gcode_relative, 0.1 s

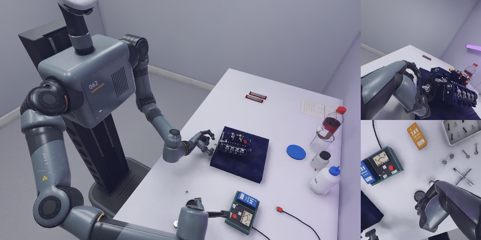R 562 -119 103, -39 82 -42, 17 -38 -91, 0, tips 24 43 81, 23 47 124, 6 44 75, -13 40 67. L 504 178 61, 81 39 -44, 42 -91 -4, 27, tips 18 -15 108, 26 -74 109, 6 -43 73, -13 -41 64. Camera 672 -424 832, -35 61 -71, 87 50 0

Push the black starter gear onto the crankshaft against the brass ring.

T2 G91 G1 X-12.4 Y-4.0 Z9.4 A0.0 B0.0 C0.0 S23.1
T2 M100 (middle) 0.0 0.5 1.1
